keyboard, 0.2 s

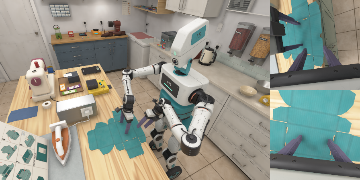R -52 858 688, -15 99 -7, -40 0 92, 100. L 83 814 661, -50 87 -1, 80 47 38, 62. Base. Camera 874, 2 59 80, 100 -4 0

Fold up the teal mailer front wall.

R> f4 L> a1 f9 e1
